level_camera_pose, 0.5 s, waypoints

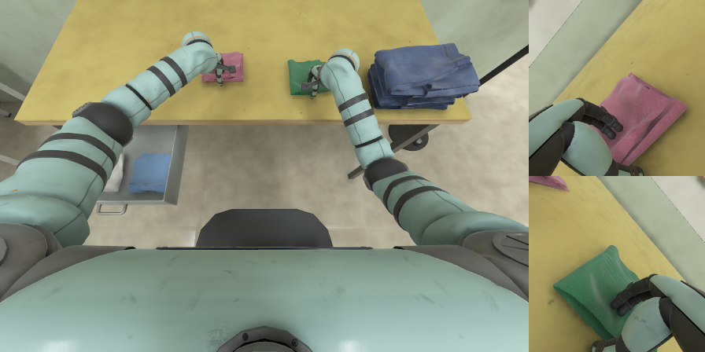R 171 507 501, -1 100 7, -4 -7 100, 42, tips 13 12 105, 18 67 105, 4 67 105. L -160 505 559, 0 100 7, 4 7 -100, 46, tips 13 -10 105, 18 -69 106, 3 -69 105. Base. Head 0 63. Camera 1322, 0 95 32, 100 0 0
R543627375499600507496493600042t500500500i500500500m500500500 L460626390500600507504507400046t500500500i500500500m500500500 B500500500 E500500

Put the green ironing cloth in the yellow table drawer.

R543628375499600507496493600042i500501500 L460627390500600507504507400047 E500499
